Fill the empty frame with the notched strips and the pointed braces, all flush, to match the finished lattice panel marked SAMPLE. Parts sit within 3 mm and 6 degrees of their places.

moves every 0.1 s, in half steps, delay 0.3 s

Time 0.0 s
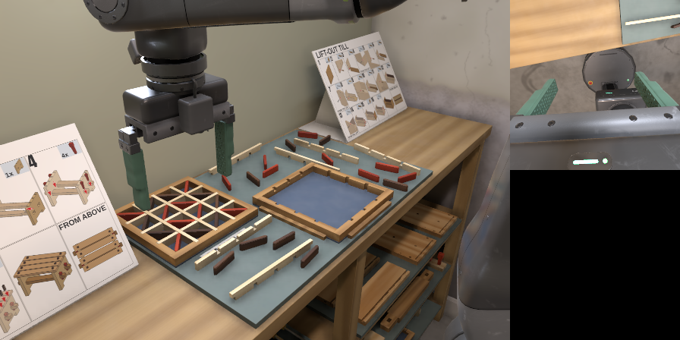C527 R477567372500600500574500567110e553487325

hold
B501497500
B502491500
B504481500
B506471500
B509462500
B511454500
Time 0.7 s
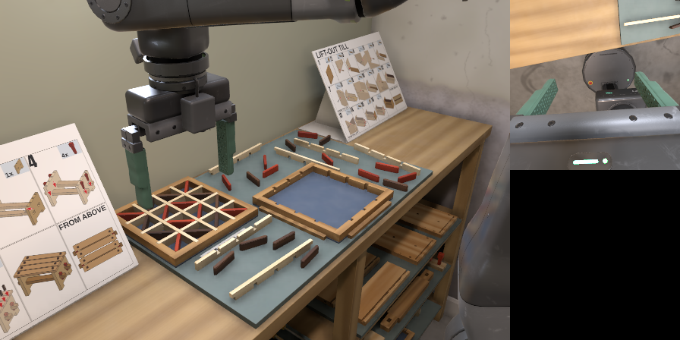C527 R478567374500600500574500567110e554487326

R501500502 B512447499
B513442499
B514438500
B515434500
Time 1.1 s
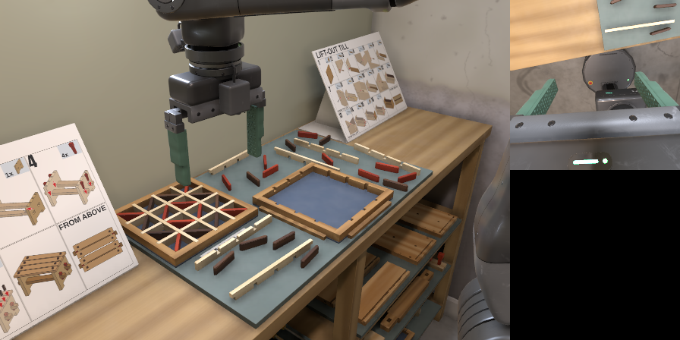C527 R488567389500600500574500567110e563487339

B515432500
B515433499
B515434499
B514437499
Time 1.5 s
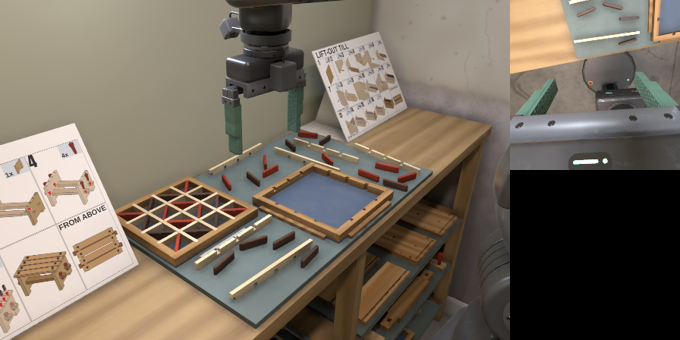C527 R504567412500600500574500567110e579487361

B514441500
B512446500
B511452500
B509460500
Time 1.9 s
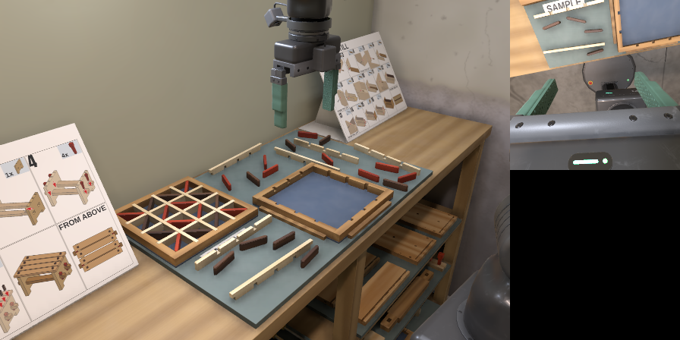C527 R521567436500600500574500567110e596487385

B507469500
B505478500
B503487500
hold
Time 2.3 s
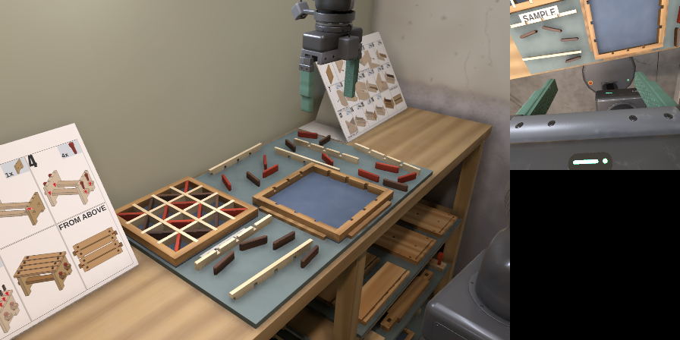C527 R533567453500600500574500567110e608487403

hold
hold
hold
hold
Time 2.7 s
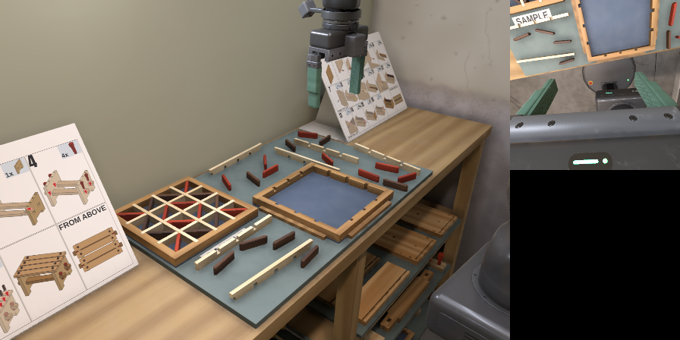C527 R536567457500600500574500567110e612487408

hold
hold
R508500525500500500460
R514500555500498500460
R520502581500498500460
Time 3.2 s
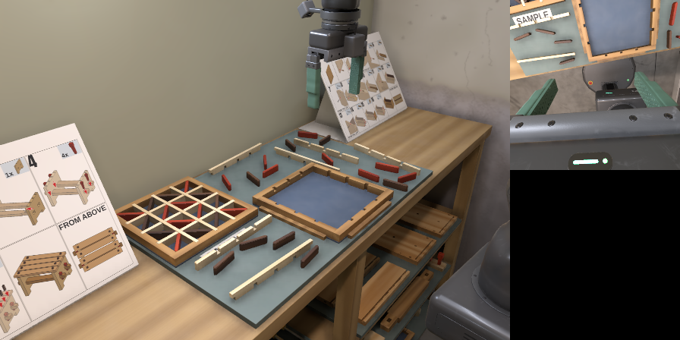C527 R536567456500600500574500567110e612487408

R525504597500498500500
R527506607500498500460
R527510607502498499460
R527516607502498499460
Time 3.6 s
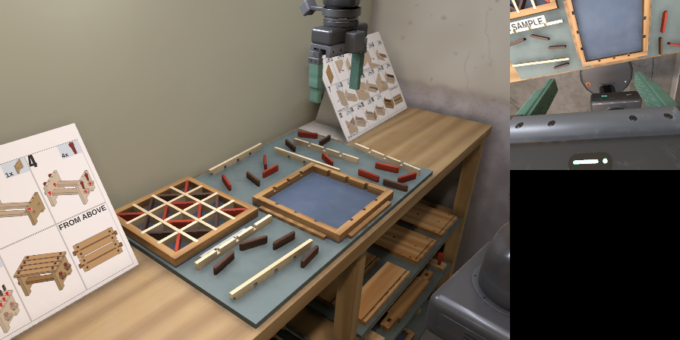C527 R538567466500600500574500568109e609488411

R529520606503496501470
R528526605
R527532603500498500500
R526540601500498500500
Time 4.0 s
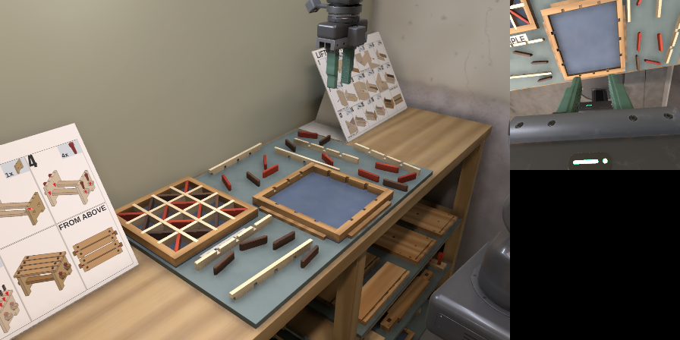C527 R543569489500600500573500569029e601489420

R525548597502498499500
R524556591502498499500
R522566584502496499500
R520576577
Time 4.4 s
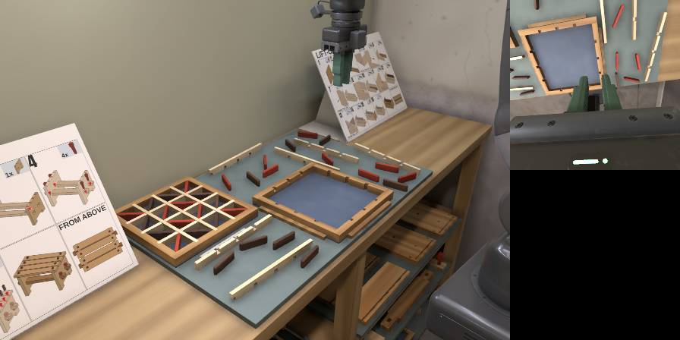C527 R549576512500600499571501570018e593494435

R518582566503498501500
R514590555501498502500
R512596544
R511600533502498499500
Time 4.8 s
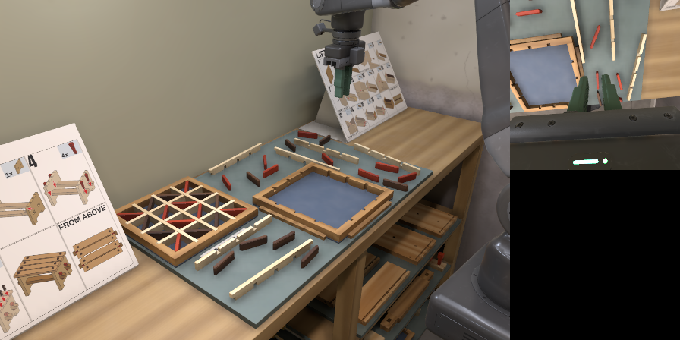C527 R554591531500600499570500572018e587501451

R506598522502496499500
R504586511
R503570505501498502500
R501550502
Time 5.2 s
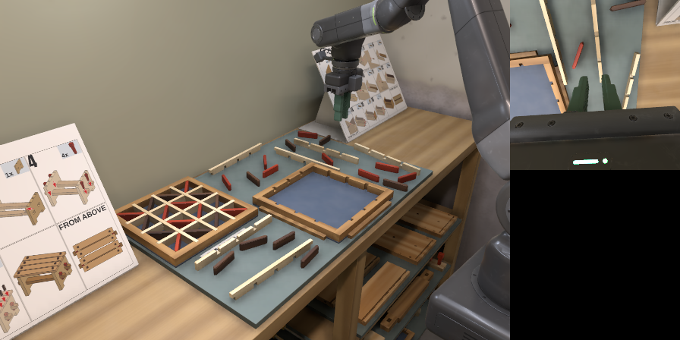C527 R556612542500600499569500573018e583510464

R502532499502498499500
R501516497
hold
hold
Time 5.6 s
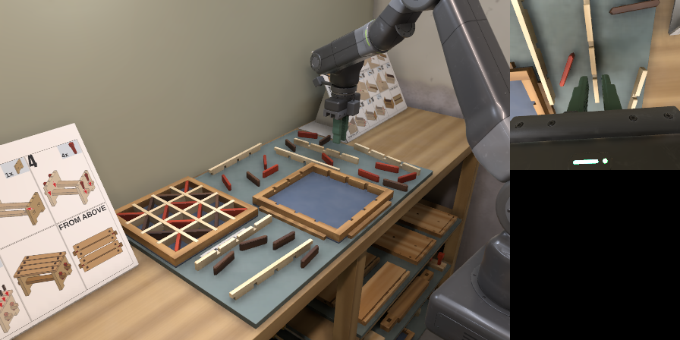C527 R557627544500600500567501574018e580516471

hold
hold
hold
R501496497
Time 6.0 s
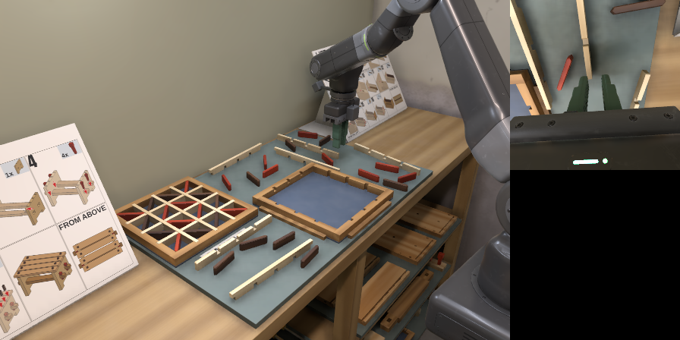C527 R557630544500600500567500574018e579517471

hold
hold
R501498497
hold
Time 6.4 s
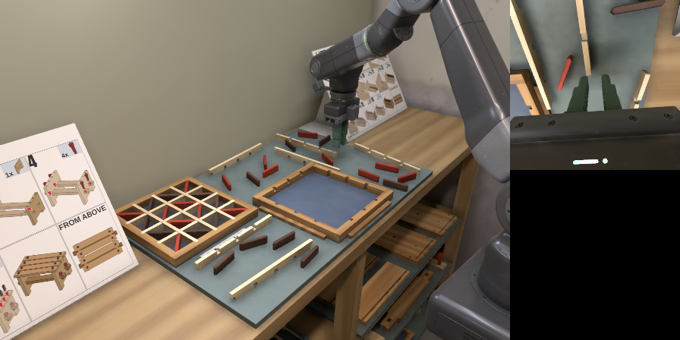C527 R557630544500600500567500574018e579517471

R499496498
R491482505
R478470513
R462476525
R448490534
R450506532
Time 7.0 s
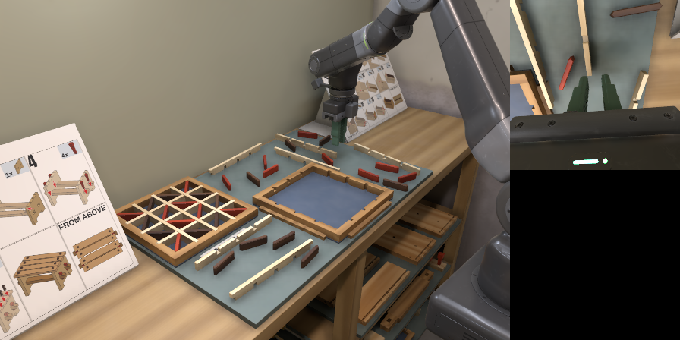C527 R555627545500600500567500574018e579517471

R462514525
R479520515
R491518505
R497510499
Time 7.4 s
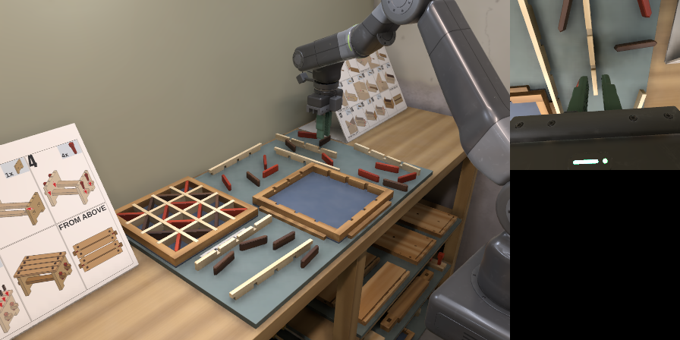C527 R545626551501600500567500574018e574522474

hold
hold
hold
R482514513
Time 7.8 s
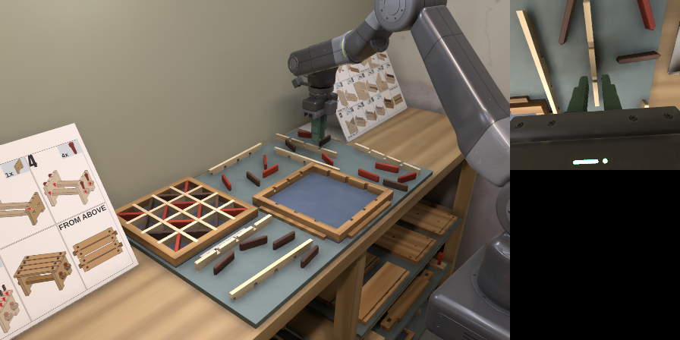C527 R543629553500600500567500574018e572526477

R465528528499500503500
R460532531
R470524525500500500500
R481516516
R491512508
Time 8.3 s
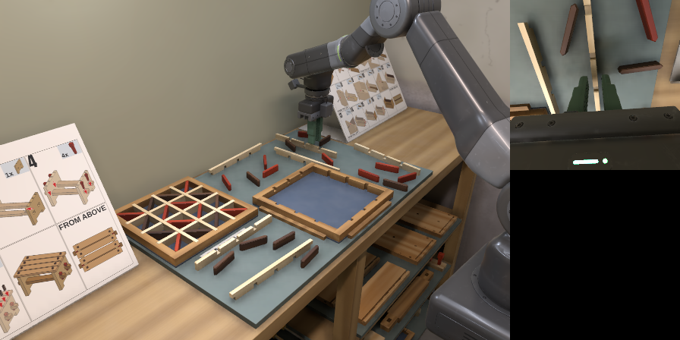C527 R540633556500600500567500574018e570531479

R497506502
R499502498
R499500498
hold
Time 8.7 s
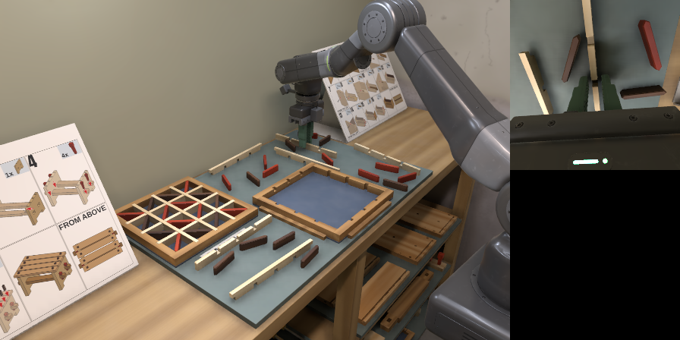C527 R535637560500600500567500574018e566538483

hold
R502498499500500500482
hold
hold
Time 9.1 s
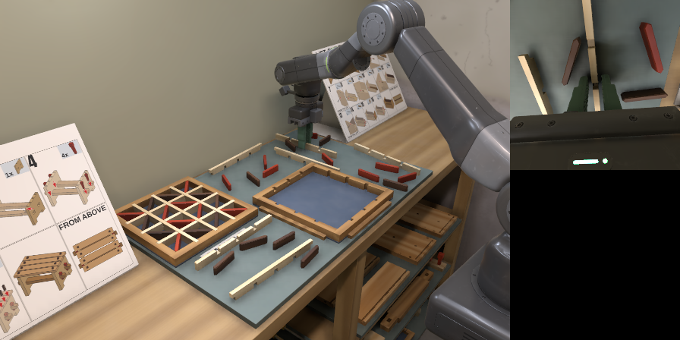C527 R534638560500600500567500574018e566538483

R501498497
hold
hold
R501498497
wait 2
R501466497
R501438495500502500500
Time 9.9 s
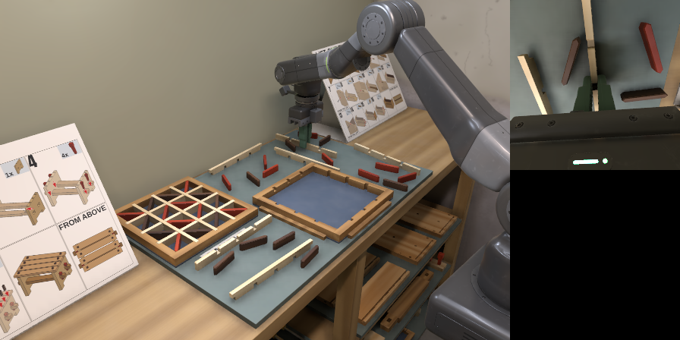C527 R535638560500600500567500574007e566538483

R505434474501512502500
R509454448500524500500
R511472428500534500500
R512486418500538500500
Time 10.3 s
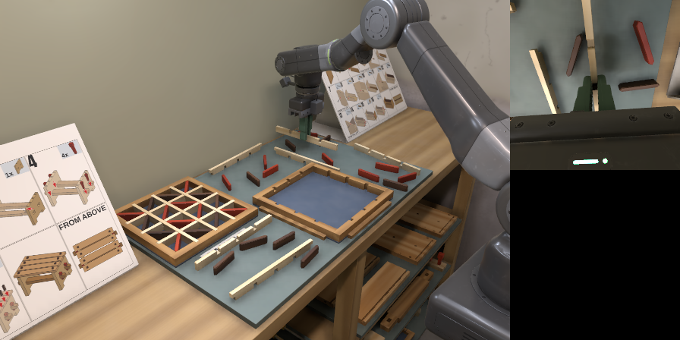C527 R535630560500600500568500573007e567535481

R513494416500540500500
R513496416500540500500
R514498415500540500500
R514498415500538500500
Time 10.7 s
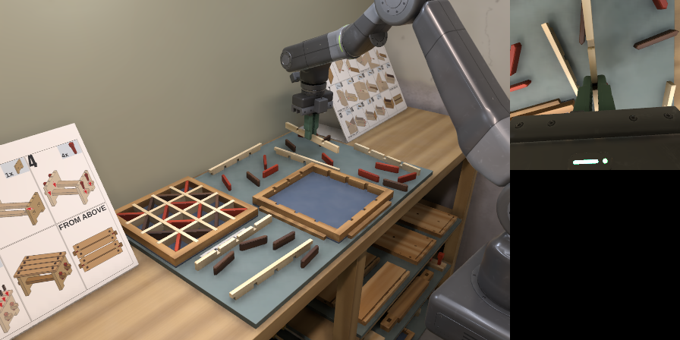C527 R537625544499600500584500554007e570522471

R514498415500538500500
R513498416500540500500
R514498415500540500500
R514498415500540500500
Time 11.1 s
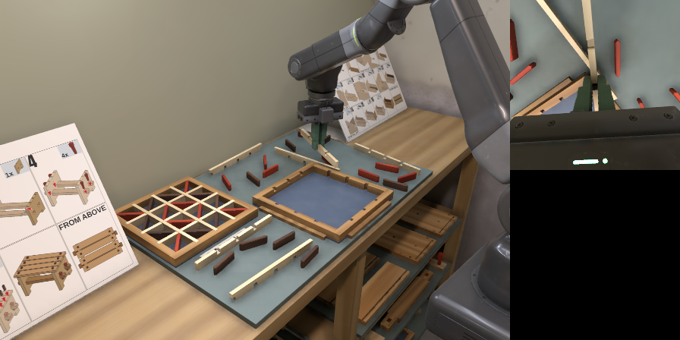C527 R540625526499600501596500527007e574512460

R514498415500540500500
R513498416500538500500
R513498416500538500500
R515500416500540500500
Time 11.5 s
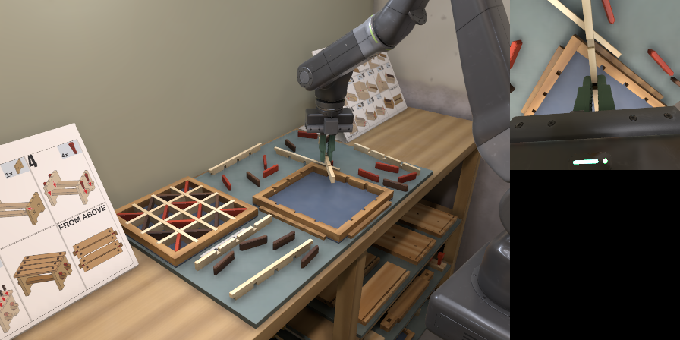C527 R543625508500600502600501497007e577504449

R515502416500540500500
R514504417500540500500
R512510427499540498500
R512518442499538498500
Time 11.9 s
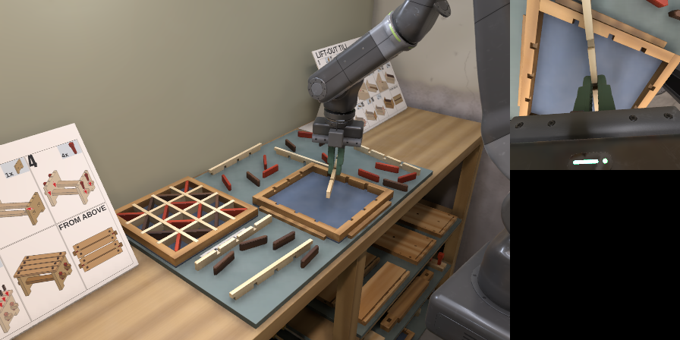C527 R546625490500600503595501468007e580498438

R508522463500536500500
R504520479500532500500
R502512492500518500500
R501504497500506500500
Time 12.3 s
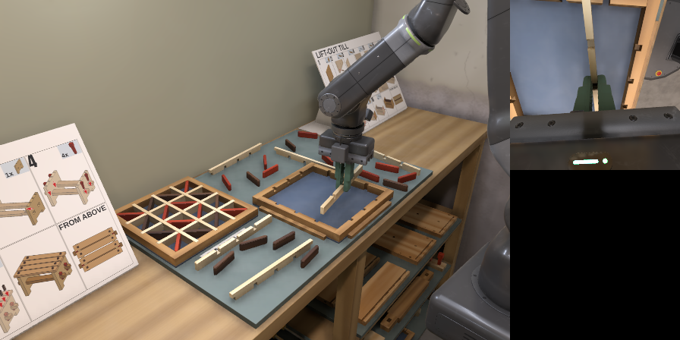C527 R548628476502600502582500442007e582496431

hold
hold
R500504500
R499512498
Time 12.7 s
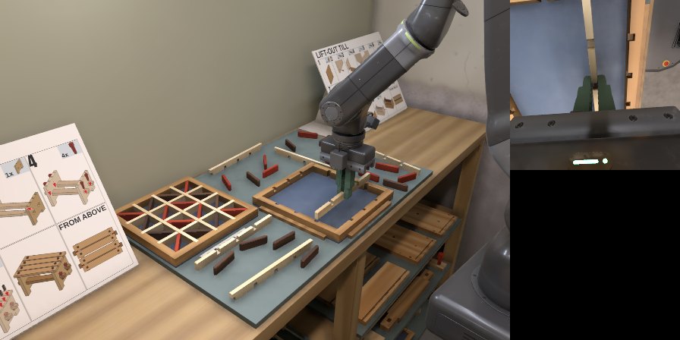C527 R548630474502600502574500433007e581496431

R500514496
R500516496
R501524497499500503500
R500528500496500505500
R502518499
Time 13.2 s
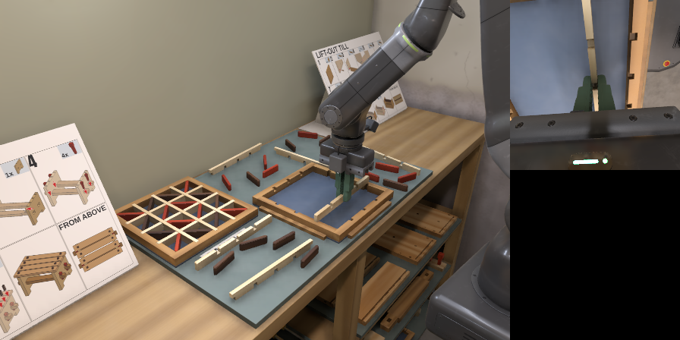C527 R548632474502600502574500433007e579497432

R503506501498500501500
hold
hold
R502500499500500500511
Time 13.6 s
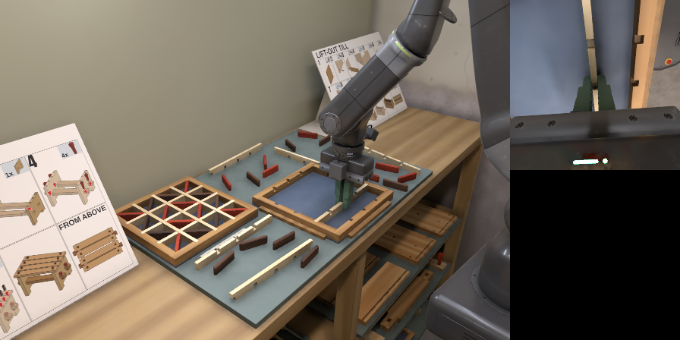C527 R548637474500600500574500433008e576499435

hold
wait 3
R502500499
R502494499
R502470499
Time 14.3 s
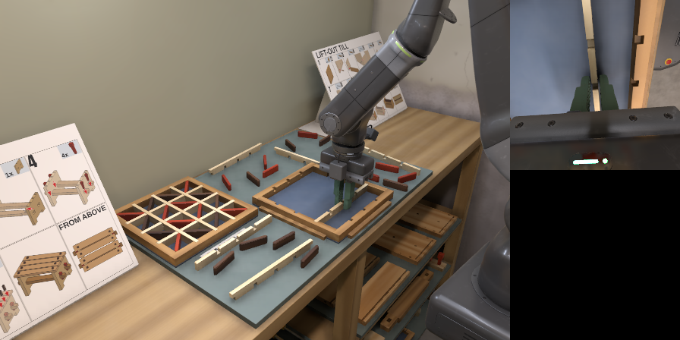C527 R548637474500600500574500433019e576499435

R504446502500498500500
R516444516498488501500
R531458533498478501500
R544474546500468500500
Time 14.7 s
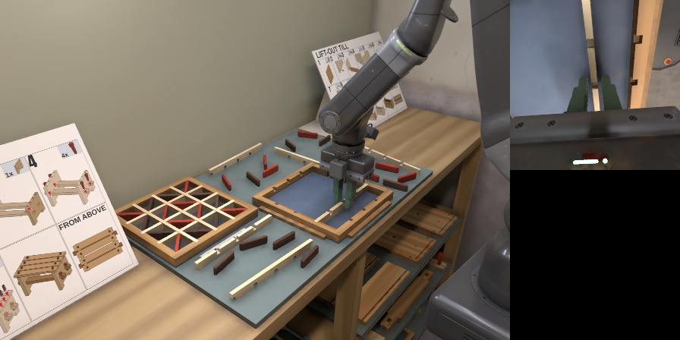C527 R548635474500600500574500433018e578498433

R551486554502462499500
R553494557500462500500
R553498557500462500500
R552500555502460499500
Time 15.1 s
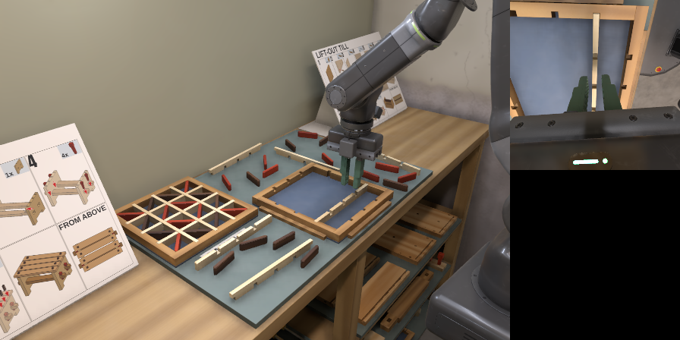C527 R554625480500600499584500445018e586495432

R552500555502460499500
R552500555500460500500
R552500555500460500500
R552498555502460499500
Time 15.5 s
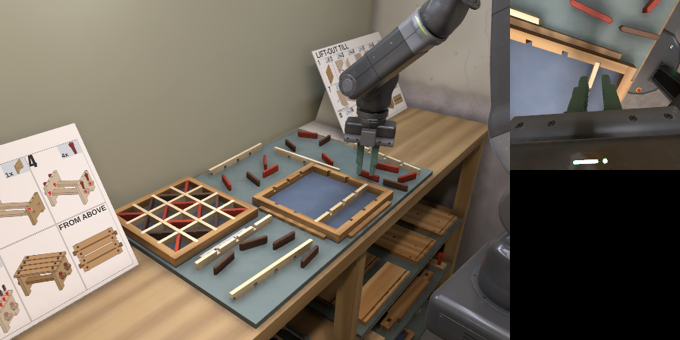C527 R565625493500600500596500472018e590496438

R552500555502460499500
R552500555500460500500
R550500556501460502500
R552500555502460499500
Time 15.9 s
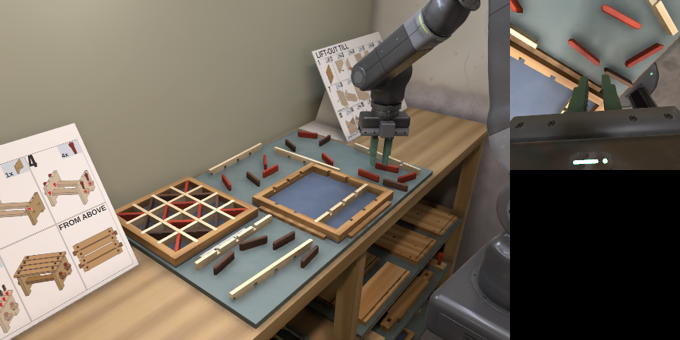C527 R576625505500600499600500501018e593497446

R551504554502460499500
R545510548502462499500
R538514540502462499500
R525516527500466500500
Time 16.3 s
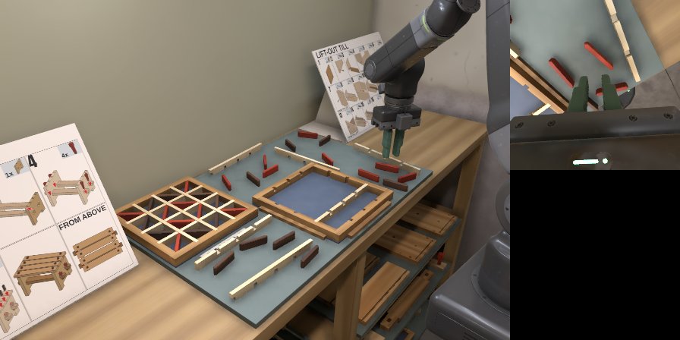C527 R587625518499600500595501530018e597500454

R514518512500472500500
R505512504502484499500
R502502499
hold
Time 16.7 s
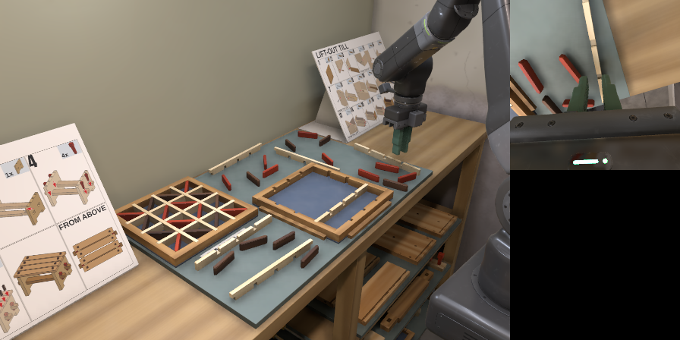C527 R595628527500600499583501555018e599504461

hold
R484512516
R471526534
R469532537
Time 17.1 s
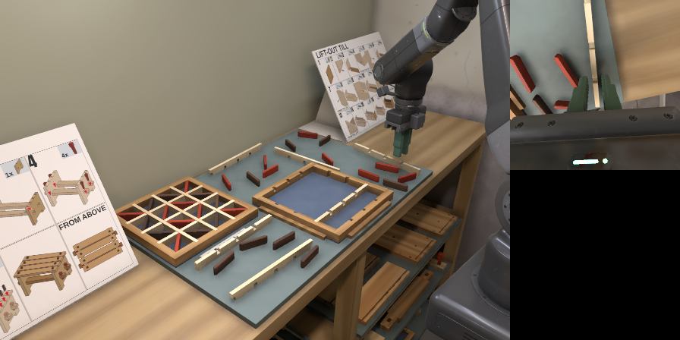C527 R596630528500600500579500561018e599505463

R476526530
R485518518
R491512508
R497506502
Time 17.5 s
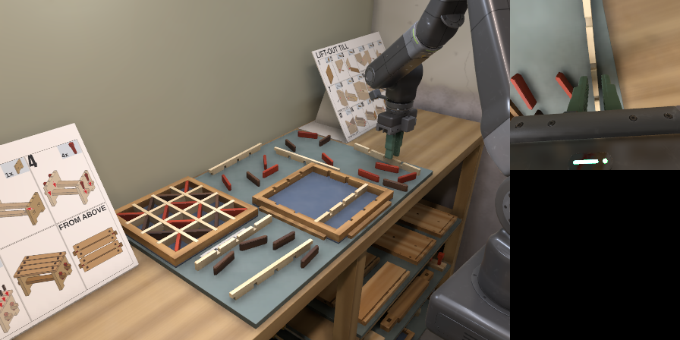C527 R591634534500600500579500561018e596509469

R498502501
R499500498
hold
R501498497
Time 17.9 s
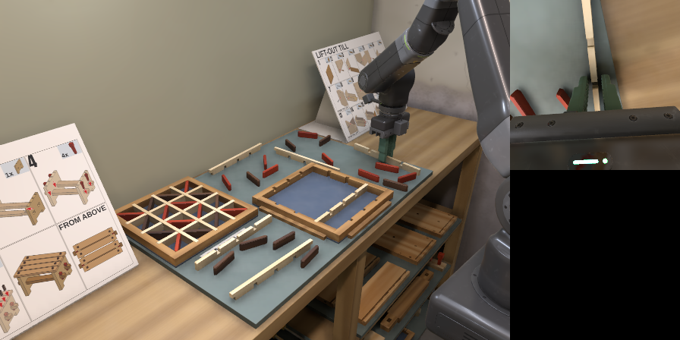C527 R589638536500600500579500561018e594512472

R501498497500500500482
hold
hold
hold
hold
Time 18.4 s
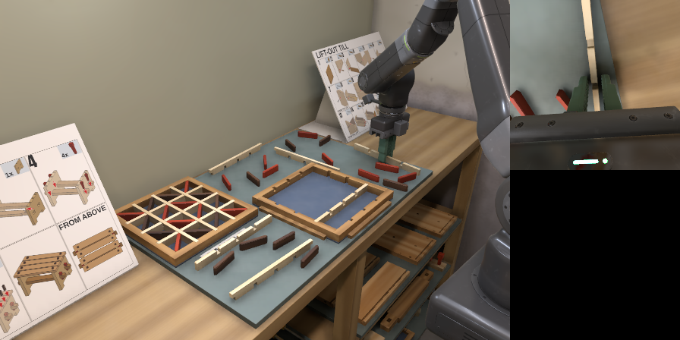C527 R589638537500600500579500561018e594513472

hold
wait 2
R502468499
R498438497
R483436480501510502500
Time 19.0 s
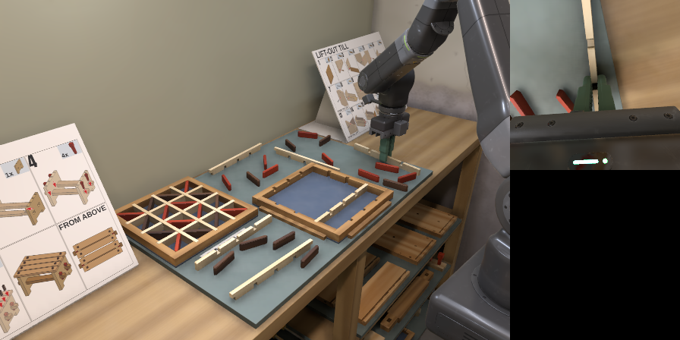C527 R589638537500600500579500561007e594513472

R467454461500522500500
R454472451500532500500
R447486443500538500500
R445494440501540502500
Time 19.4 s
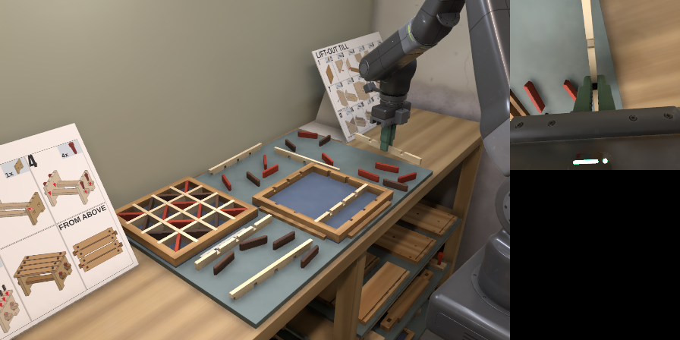C527 R587629535499600500581500559007e595508466

R445496440501538502500
R445498440500538500500
R446498441500540500500
R446500441500540500500
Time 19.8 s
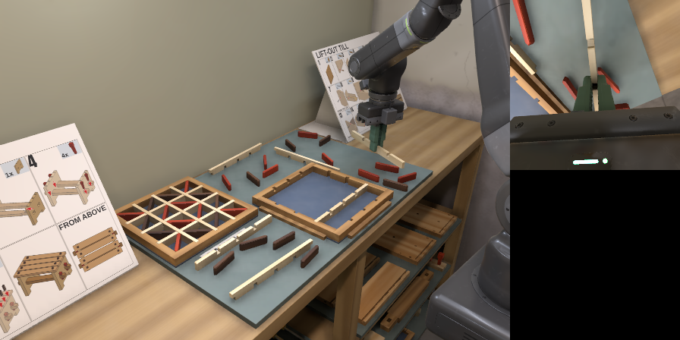C527 R577625524500600501594500535007e592503457

R446498441501540502500
R446498441501540502500
R448498440500540500500
R446498441500538500500
